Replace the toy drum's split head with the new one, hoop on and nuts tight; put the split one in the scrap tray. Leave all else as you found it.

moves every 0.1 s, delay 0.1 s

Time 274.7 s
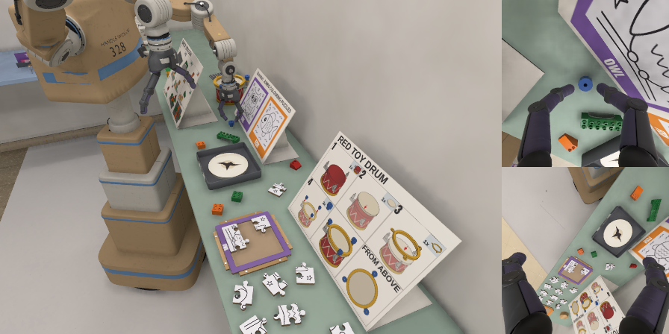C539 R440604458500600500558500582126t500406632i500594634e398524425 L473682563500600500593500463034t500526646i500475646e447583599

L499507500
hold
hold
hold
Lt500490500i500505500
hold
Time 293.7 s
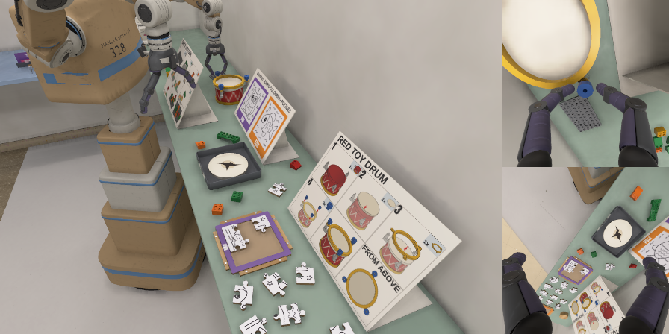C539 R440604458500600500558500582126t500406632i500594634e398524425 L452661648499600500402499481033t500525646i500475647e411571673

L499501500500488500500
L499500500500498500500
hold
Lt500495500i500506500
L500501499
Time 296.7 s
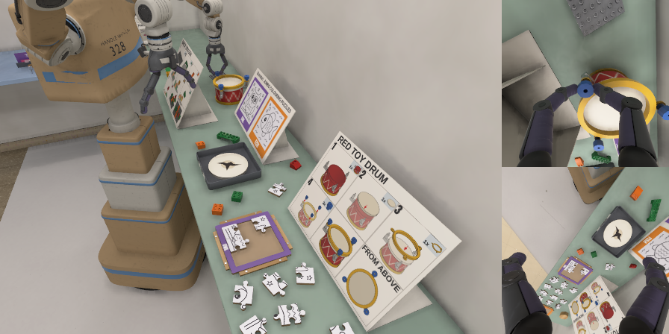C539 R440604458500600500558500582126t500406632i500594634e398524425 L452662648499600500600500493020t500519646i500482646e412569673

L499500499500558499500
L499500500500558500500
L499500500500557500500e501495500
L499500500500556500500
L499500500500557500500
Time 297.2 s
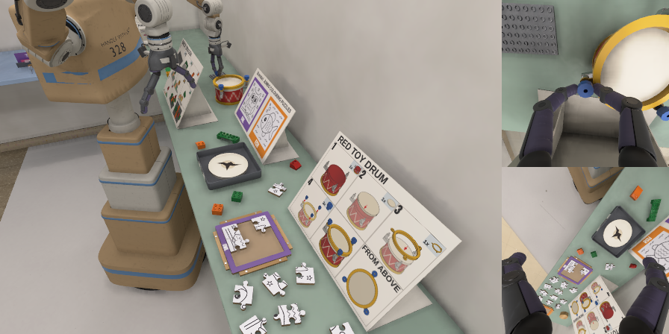C539 R440604458500600500558500582126t500406632i500594634e398524425 L453662648500600500545500410020t500519646i500482646e412567672

L499500500500552500500
L499500500500534499500
L499500499500514499500
hold
hold
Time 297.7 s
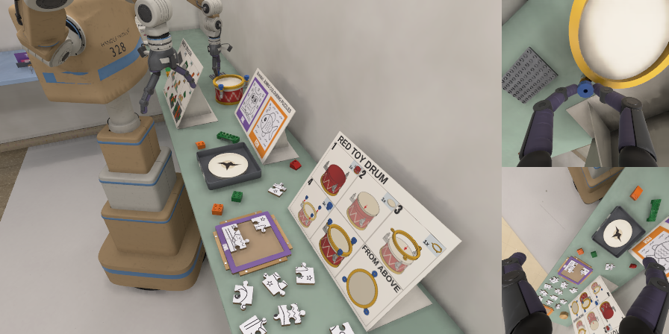C539 R440604458500600500558500582126t500406632i500594634e398524425 L452662648500600500485500401020t500519646i500482646e412567672

hold
L499500500
Lt500493498i500510497
L499500500500499500500t500499500i500501500
Lt500502500i500498500
Lt500504500i500496500
L499499499500486500500t500504499i500496499
L499499499500463500500t500503500
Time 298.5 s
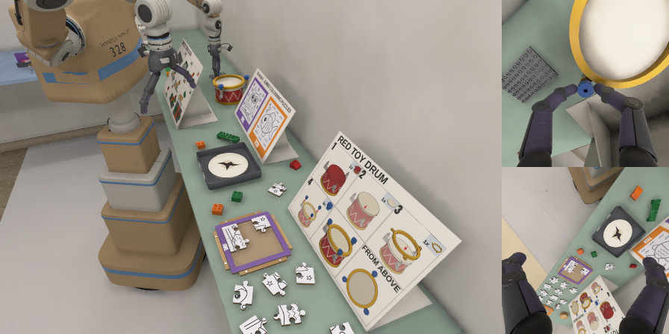C539 R440604458500600500558500582126t500406632i500594634e398524425 L452662648500600500488500401026t500522646i500479647e412567672

Re500500500 L499499500500446500500i500497500e500499500
L499500500500440500500
L499500499500440500500
L498501500500439500500
L499501500500439500500
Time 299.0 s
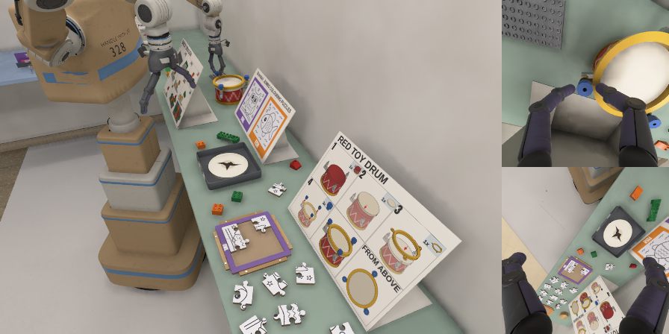C539 R440604458500600500558500582126t500406632i500594634e398524425 L452661648500600500576500435032t500524646i500476647e412567673

Re500500500 L499500500500439500500t500501500e501499499
L499500500500440500500
L499500499500439500500
L499501499500439500500
L499501500500439500500
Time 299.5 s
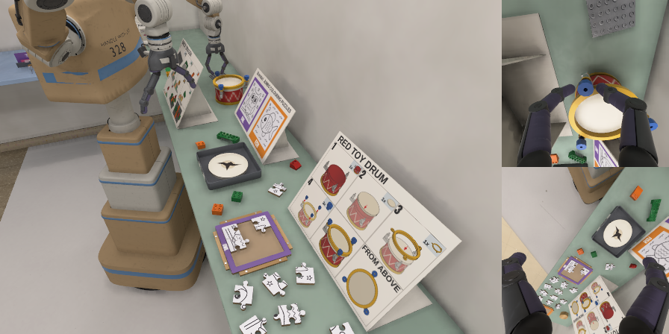C539 R440604458500600500558500582126t500406632i500594634e398524425 L452661648500600500592500539033t500525646i500476647e412568673

L499501500500439500500
L499500500500439500500
L499500500500438500500e501499500
L499501500500439500500
L499501499500439500500
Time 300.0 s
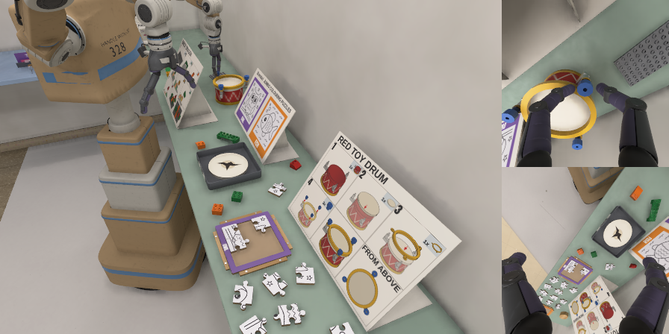C539 R440604458500600500558500582126t500406632i500594634e398524425 L452661648500600500496500600033t500525646i500476647e412569673

L499501499500439500500
L499500500500440500500
L499500500500439500500e498499501
L499501500500439499500
L500501500500439499500
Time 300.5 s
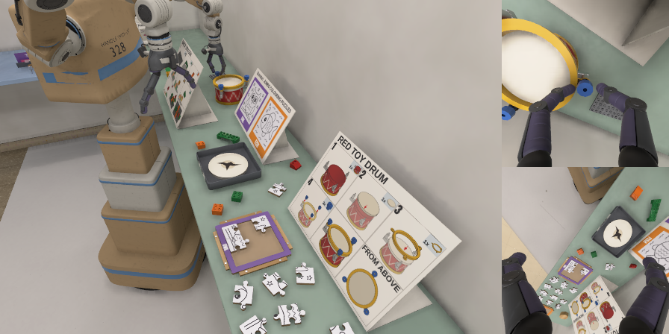C539 R440604458500600500558500582126t500406632i500594634e398524425 L452661648500600500414500551033t500525646i500476647e412570673

L499501500499440500500
L499502500499438500500
L499502500500453500500
L499501500500476500500
L499500499500493500500e500496500
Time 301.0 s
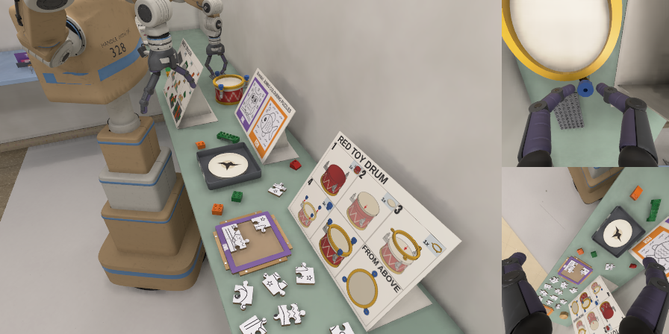C539 R440604458500600500558500582126t500406632i500594634e398524425 L453662648500600500409500458033t500525646i500476647e411572673

hold
hold
hold
Lt500495500i500505500
L500501500500501500500
Lt500495500i500505500
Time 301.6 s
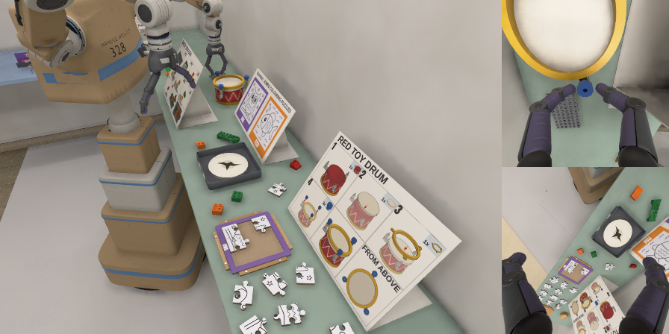C539 R440604458500600500558500582126t500406632i500594634e398524425 L453662648500600500410500457026t500522646i500479647e411571673

Lt500495500i500505500
Lt500498499i500502499
L499501499500505500500t500494498i500509497
L499501500500525499500t500489495i500516493
L499501500500547499500t500487495i500518492
L499500500500559500500t500487495i500518493
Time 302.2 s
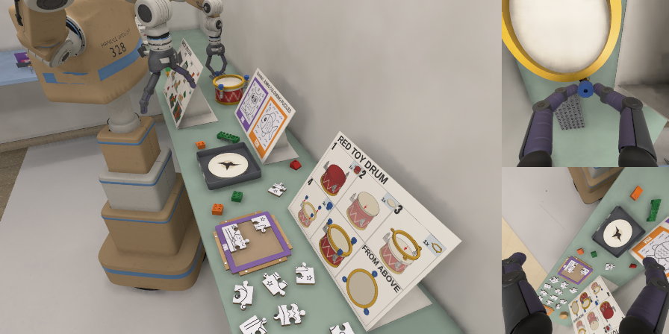C539 R440604458500600500558500582126t500406632i500594634e398524425 L453662648500600500405500470020t500519646i500482646e411571673

L499500500501560500500
L499500500500560500500e503497499
L499500499500562500500
L499500499500562500500
L498501499500562500500
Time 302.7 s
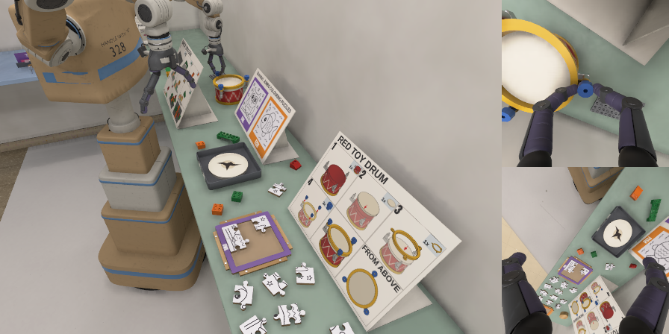C539 R440604458500600500558500582126t500406632i500594634e398524425 L453662648500600500428500570019t500519645i500483646e412570673

L499500500500560500500e501496500
L499500500500562500500
L499500499500561499500
L499500499500560500500
L499500499500561500500
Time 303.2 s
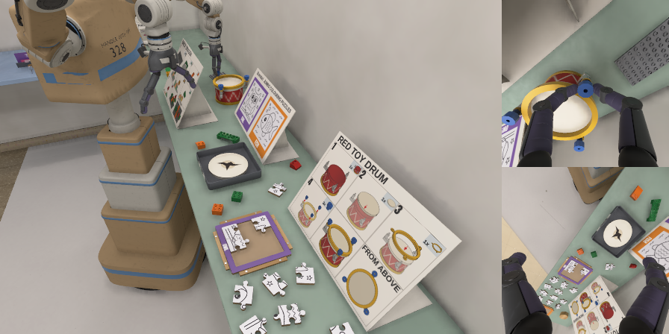C539 R440604458500600500558500582126t500406632i500594634e398524425 L452662648500600500531500595019t500519645i500483646e412569673

L499500499500561500500e501495499
L499500500500561499500
L500500500500562499500
L499501500500561500500
L499500499500560500500
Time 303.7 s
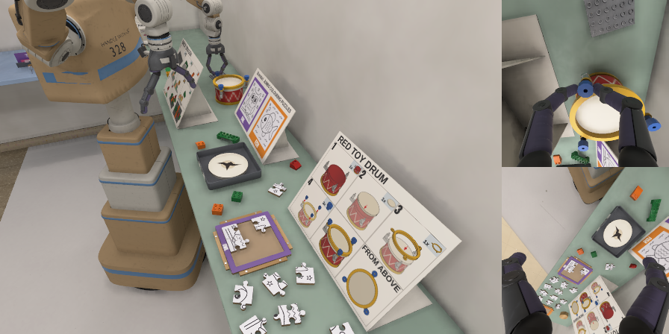C539 R440604458500600500558500582126t500406632i500594634e398524425 L452662648500600500599500515019t500519645i500483646e412568673

L499500499500562499500e501495500
L499500499500560499500
L500500500500562499500
L499501500500561500500
L499500500500560500500
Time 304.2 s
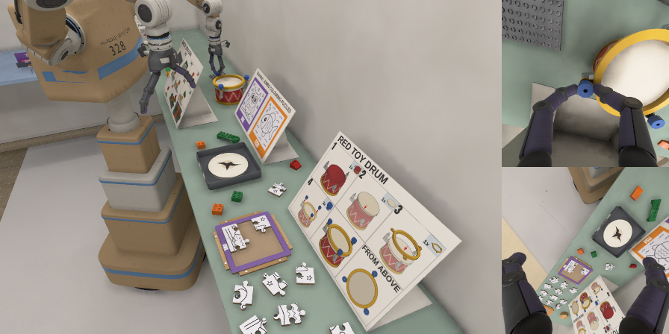C539 R440604458500600500558500582126t500406632i500594634e399524425 L453662648500600500548500412019t500518645i500483646e413567672

L499500499500556500500
L499500499500536500500
L499500500500515500500
hold
L499500500500500499500
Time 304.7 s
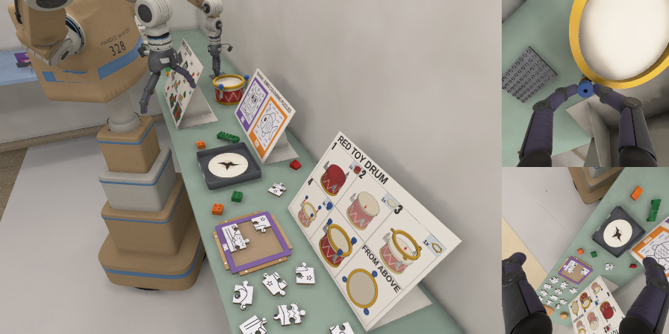C539 R440604458500600500558500582126t500406632i500594634e398524425 L453662648500600500485500401019t500518645i500483646e413567672

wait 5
L499500499
hold
hold
Lt500494498i500509497
Lt500501500i500501500
L499499499500499500500t500502500i500498500
L499499499500495500500t500504500i500496500
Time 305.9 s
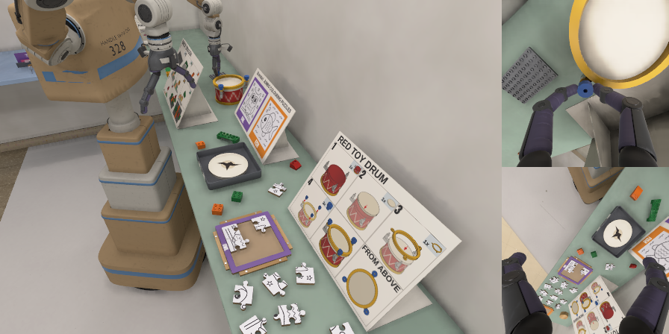C539 R440604458500600500558500582126t500406632i500594634e398524425 L453662648500600500486500401022t500520646i500481646e413567672

Re499500500 L499499500500477500500e501497499
L499499500500456500500
L499498500500445500500t500501500i500498500
L499500500500444500500t500501500i500498500
L499501500500443500500t500502500
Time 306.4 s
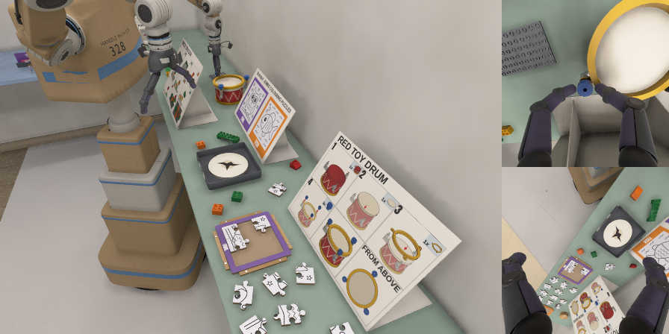C539 R440604458500600500558500582126t500406632i500594634e398524425 L452661648500600500538500408029t500523646i500478646e412567672

L499501500500441500500
Re499500500 L499500500500442500500i500499500e501499500
L499500499500444500500
L499500499500442500500
L499501500500443500500
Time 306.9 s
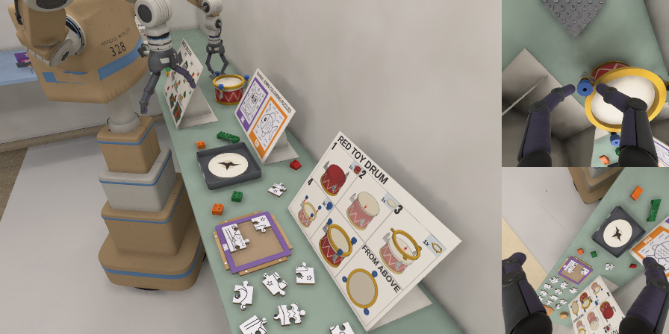C539 R440604458500600500558500582126t500406632i500594634e398524425 L453661648500600500599500486032t500525646i500476646e412567673

L500501500500443500500
L499501500500443500500
L498500500500443500500
L498500499500443500500e501498500
L499500499500443500500
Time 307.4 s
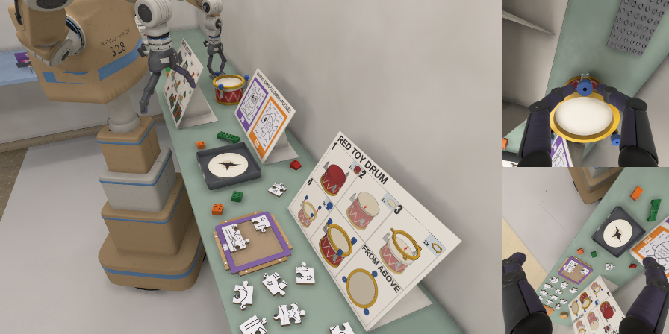C539 R440604458500600500558500582126t500406632i500594634e398524425 L452661648500600500554500584032t500525646i500476646e412569673

L500501499500443500500
L499501500500443500500
L499500500500443500500
L499500500500443500500
L499501500500443500500
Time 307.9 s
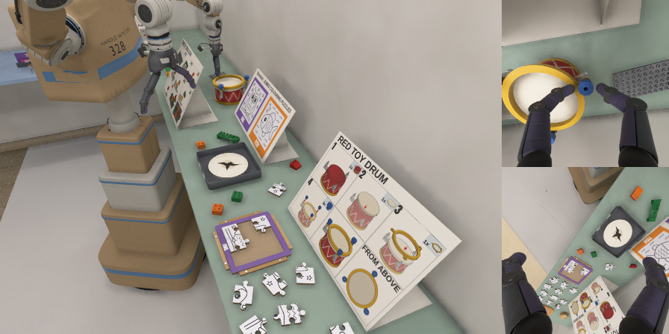C539 R440604458500600500558500582126t500406632i500594634e398524425 L452661648500600500465500594032t500525646i500476646e412570673

L499501500500443500500e499498501
L499501500500443499500
L499501500500442499500
L499502500499447500500
L499502500499466500500
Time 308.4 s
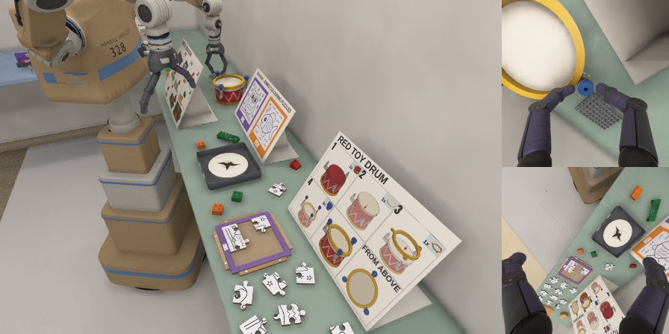C539 R440604458500600500558500582126t500406632i500594634e398524425 L452661648500600500402500517033t500525646i500476646e411570673

L499501499500486500500
hold
hold
Lt500496500i500504500
L499501500
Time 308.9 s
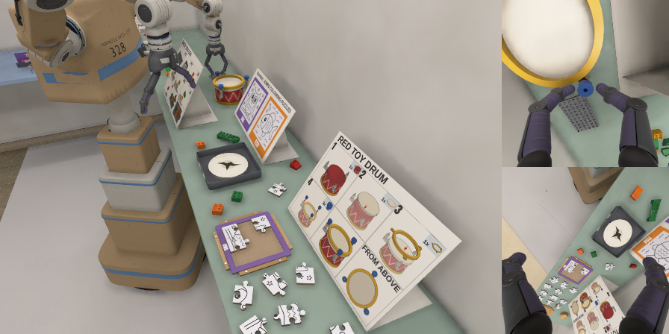C539 R440604458500600500558500582126t500406632i500594634e398524425 L452661648500600500401500487033t500525646i500476646e411571673

L499501500500501500500i500504500
Lt500496500i500504500
Li500504500
L499501500500505500500t500496500i500504500
L499501500500525500500t500498499i500504498
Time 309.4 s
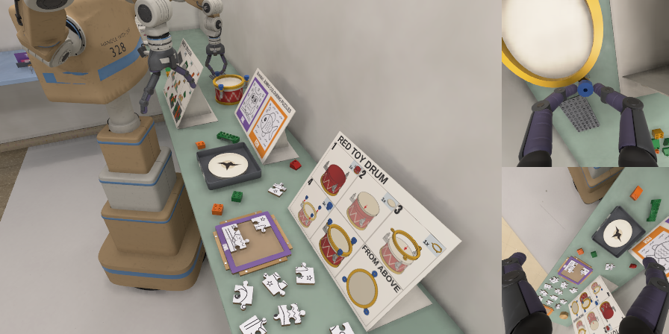C539 R440604458500600500558500582126t500406632i500594634e398524425 L452662648500600500401500488022t500520646i500481647e411571673

L499501500500547500500t500493498i500511496
L499501500500558500500t500489495i500518492e500496500
L499501500500560500500t500488496i500518493
L499500500500561500500t500488496i500519493
L499500499500561500500t500488496
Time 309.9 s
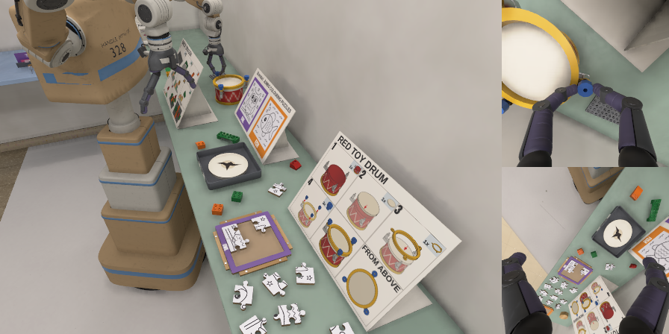C539 R440604458500600500558500582126t500406632i500594634e398524425 L452662648500600500421500561020t500518645i500482646e412570673

L499500499500560500500
L499500500500560500500e502495500
L499501500500560500500
L499501500500561499500
L499500499500561499500
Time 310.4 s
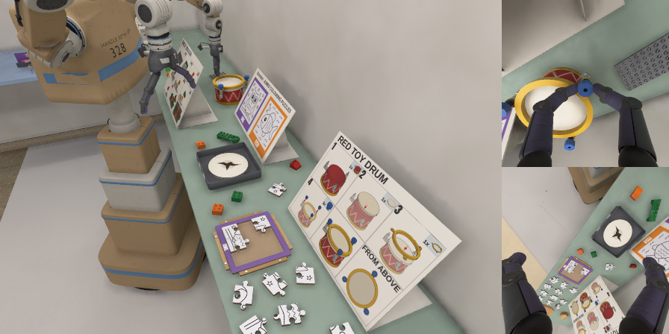C539 R440604458500600500558500582126t500406632i500594634e398524425 L452662648500600500517500598019t500518646i500483646e412569673

L499500499500561500500
L499501499500560500500
L499501500500560500500e503495500
L499500500500561500500
L500500500500557500500
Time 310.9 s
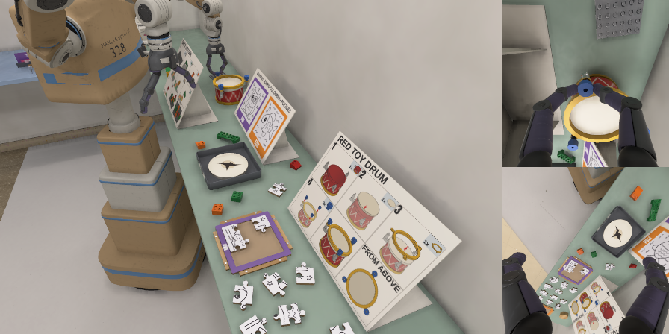C539 R440604458500600500558500582126t500406632i500594634e398524425 L452662648500600500596500530019t500518646i500483646e412568673

L499501499500537499500
hold
hold
L499500500500500500500
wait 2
L499501499500513500500t500485494i500522491
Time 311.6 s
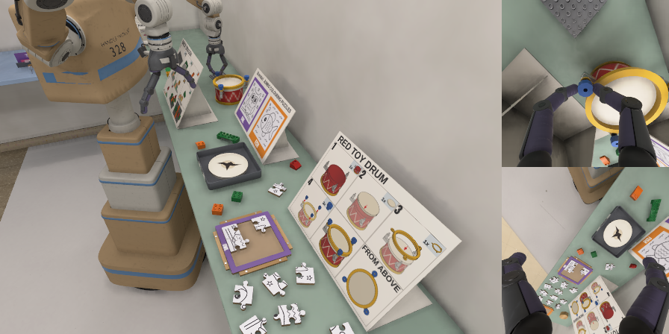C539 R440604458500600500558500582126t500406632i500594634e398524425 L452662648500600500597500476019t500518646i500483646e412568673

L499501499500527500500t500477489i500533483
L499500500500532500500t500476488i500534481
L499500500500532500500t500475488i500535481
L499500500500533500500
L499500499500534499500
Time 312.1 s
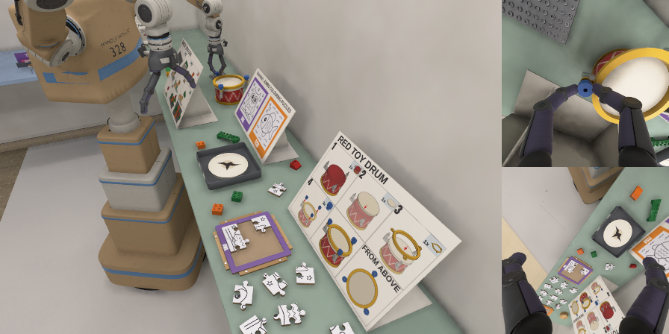C539 R440604458500600500558500582126t500406632i500594634e398524425 L452662648500600500579500439018t500518645i500483646e412568672

Re500500500 L499500499500533499500e501495499
L499500500500532500500
L499500500500533500500
L499501500500530500500
L499500499500519500500
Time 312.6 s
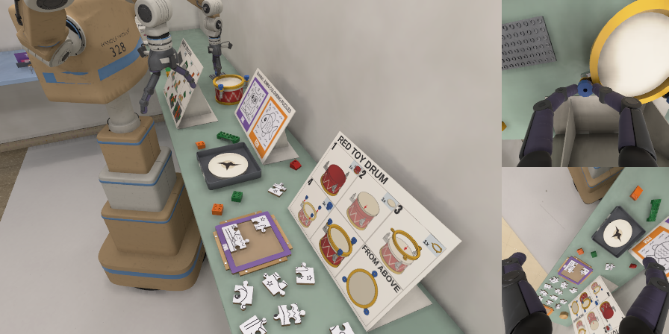C539 R440604458500600500558500582126t500406632i500594634e398524425 L453662648500600500530500405018t500517645i500483646e413566672

hold
hold
hold
L499500500500509500500
L499500500500516500500
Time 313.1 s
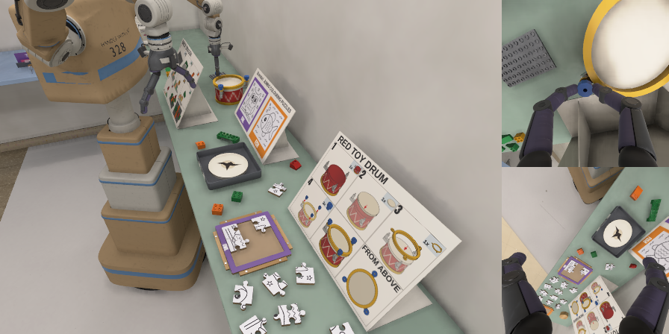C539 R440604458500600500558500582126t500406632i500594634e398524425 L453662648500600500514500401018t500517645i500483646e413566672

L499500500500513499500
hold
hold
L499500499
L499500499500502500500
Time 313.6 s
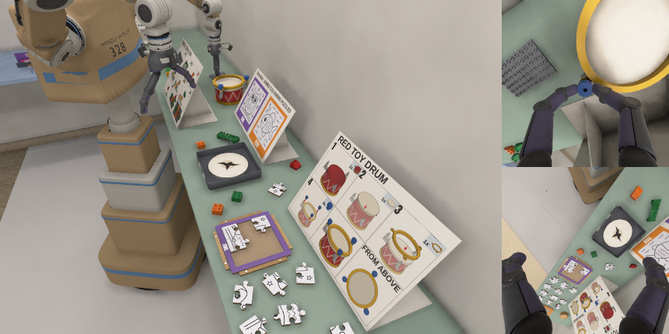C539 R440604458500600500558500582126t500406632i500594634e398524425 L453662648500600500498500400018t500517645i500483646e413566672

L499500499500509500500
L499500499500515500500
L499500500500512500500
hold
hold
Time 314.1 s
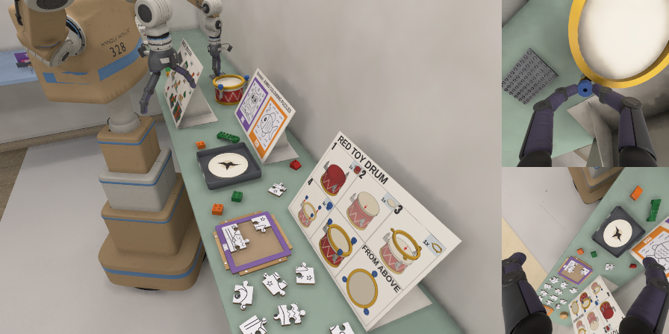C539 R440604458500600500558500582126t500406632i500594634e398524425 L453662648500600500483500401018t500517645i500483646e413566672

hold
L499500499500509500500
L499500499500517500500
L499500499500514500500
hold
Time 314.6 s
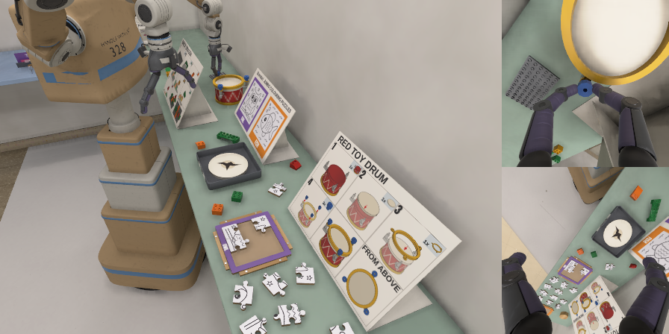C539 R440604458500600500558500582126t500406632i500594634e398524425 L453662648500600500469500405018t500517645i500483646e413566672

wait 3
Lt500487495i500519492
L499500500500500500500t500499500i500501500
Lt500502500i500498500
L499500500500496500500t500504500i500496500
L499500500500480500500t500504500i500496500
L499500500500462500500t500503500
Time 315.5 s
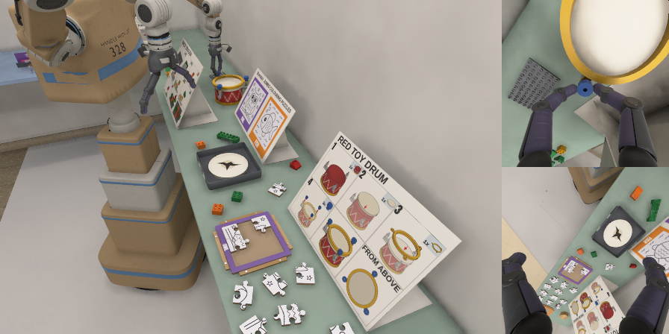C539 R440604458500600500558500582126t500406632i500594634e398524425 L453662648500600500469500405024t500520646i500480646e413566672

Re500500500 L498501500500453500500e500499500
L499501499500454500500t500502500i500498500
L499501499500470500500
hold
hold
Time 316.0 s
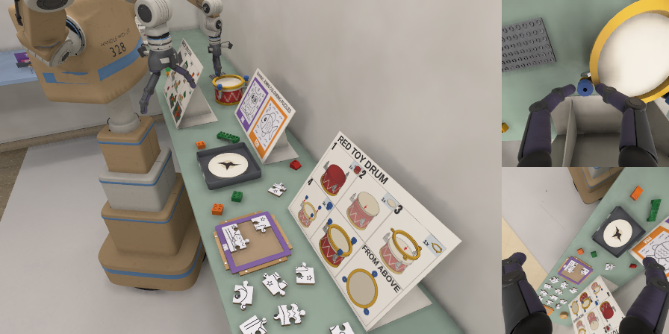C539 R440604458500600500558500582126t500406632i500594634e398524425 L452662648500600500537500407032t500524646i500476647e413567672

hold
L500500500t500496500i500505500
hold
Lt500496500
L500501499500501500500t500496500i500505500
Lt500496500i500504500
